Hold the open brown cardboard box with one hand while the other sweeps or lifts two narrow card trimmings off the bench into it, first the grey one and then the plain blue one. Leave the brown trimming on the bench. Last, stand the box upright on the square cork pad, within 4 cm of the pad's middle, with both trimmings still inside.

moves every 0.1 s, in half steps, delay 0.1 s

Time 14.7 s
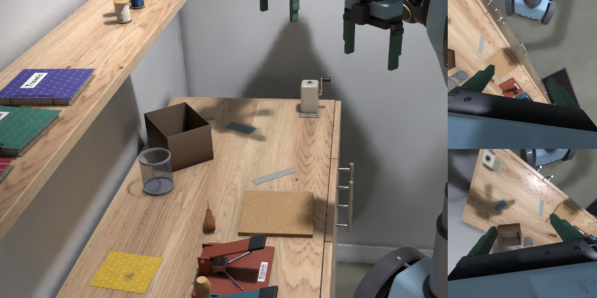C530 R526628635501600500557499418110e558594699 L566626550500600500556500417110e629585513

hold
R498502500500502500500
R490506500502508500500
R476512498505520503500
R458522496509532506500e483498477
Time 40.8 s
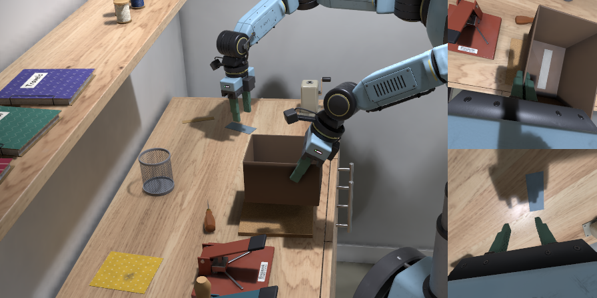C530 R499707652505600498553499585051e549631699 L525691543454588509520500598002e615610515

R486556573504508509500e514504520
R490550549
R495534519501502502500
R499522506
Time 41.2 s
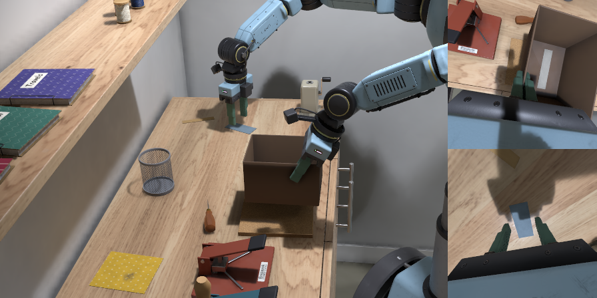C530 R496718666501600500557500582051e552632704 L525691543454588509520500598002e615610515

hold
hold
hold
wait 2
R501504496
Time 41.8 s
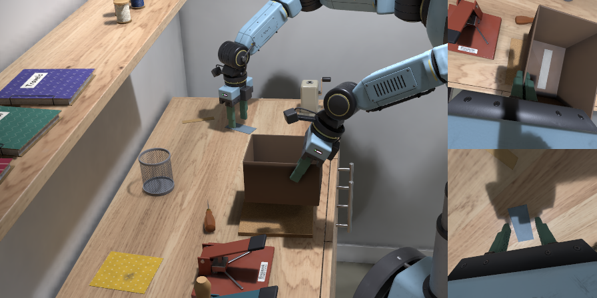C530 R496720666500600500558500582051e552633703 L525691543454588509520500598002e615610515

R502506492500498502500
R502508492
R501510494
R501510496498500500500
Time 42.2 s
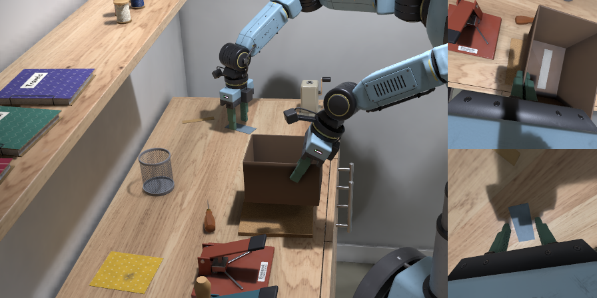C530 R496721665499600500557500582051e552633703 L525691543454588509520500598002e615610515

R500510500
R500512502
R500512500
R500500500 L500500500
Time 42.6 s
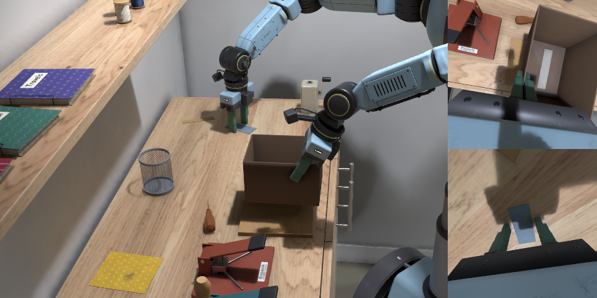C530 R496723665500600499557501582051e551634702 L525691543454588509520500598002e615610515

hold
hold
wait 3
R500502500
R500508500
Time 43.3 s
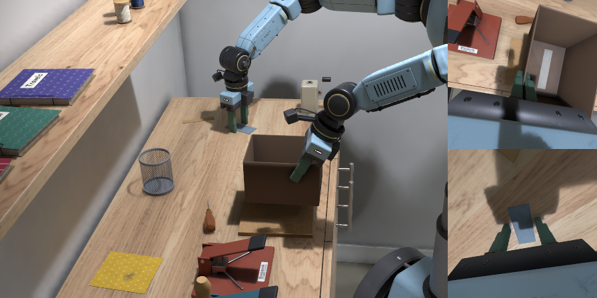C530 R496723665500600499557501582051e551634702 L525691543454588509520500598002e615610515

R500516500
R500518500
hold
hold
R500518500500500500497
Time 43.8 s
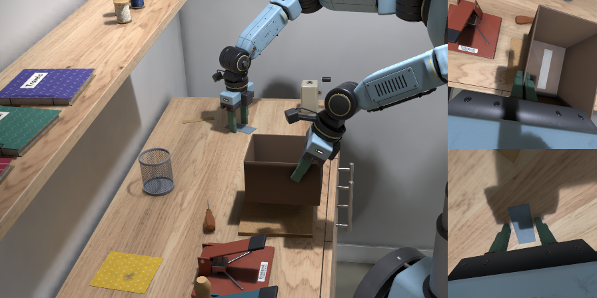C530 R496723665500600499557501582052e551634702 L525691543453588509520500598002e615610515

hold
R500518500500500500497
hold
R500518500501500502497
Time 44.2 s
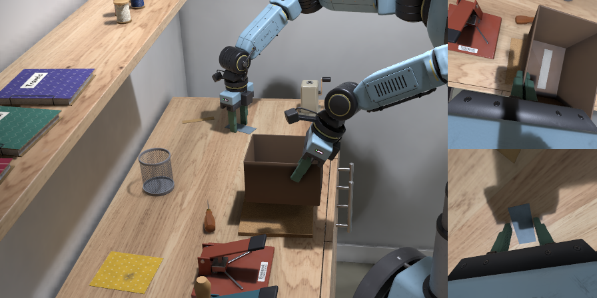C530 R496723665500600499557501582046e551634702 L525691543453588509520500598002e615610515

hold
R500518500500500500497
hold
R501518502500498500497
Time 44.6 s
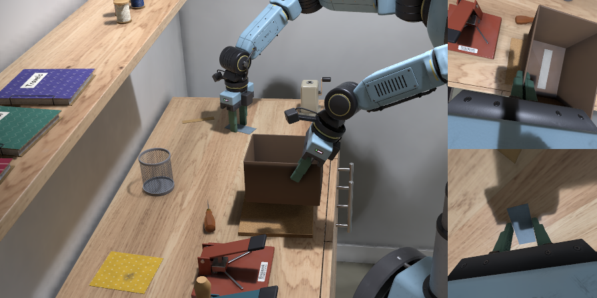C530 R496723664499600499557501582040e551634702 L525691543453588509520500598002e615610515

hold
R501518502500500500500
hold
hold
R503518505
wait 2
R503512505
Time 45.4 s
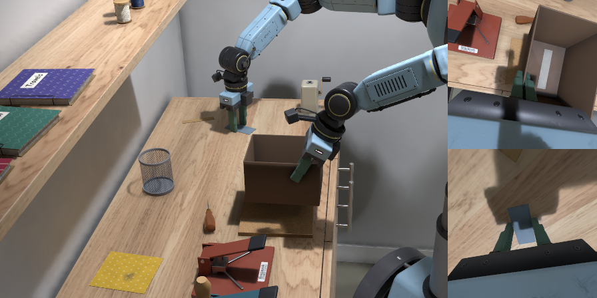C530 R496723664500600499557501582039e551634702 L525691543453588509520500598002e615610515

R503504503
R501486502
R500468502
R500460500
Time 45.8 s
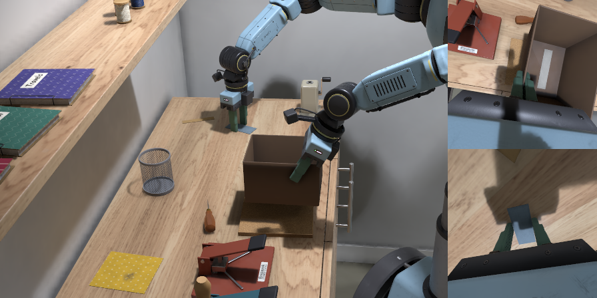C530 R496722665500600499557500582039e551634703 L525691543454588509520500598002e615610515

R502468499
R500482500
hold
hold
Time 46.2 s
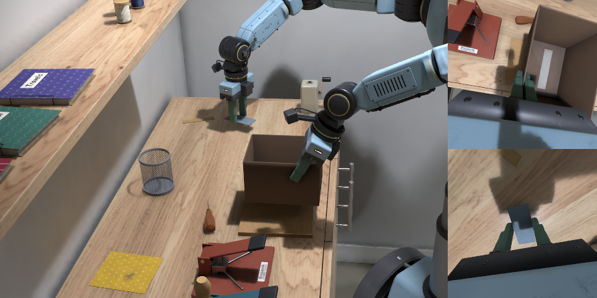C530 R496716665500600500557501582039e553632705 L525691543454588509520500598002e615610515

hold
R501494486500498498500
R504486468499496498500
R507474448499494498500
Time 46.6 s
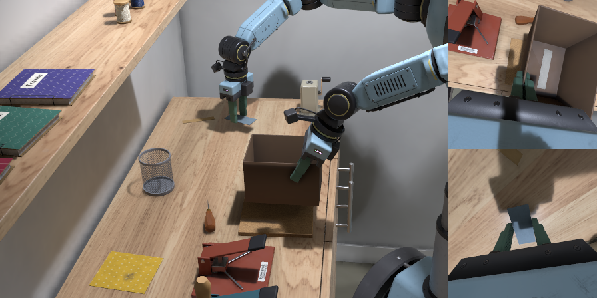C530 R496715663500600499556500583039e553632704 L525691543454588509520500598002e615610515

R510466433499494496500
R512464425497492495500
R512464425497492495500
R510462424498492493500
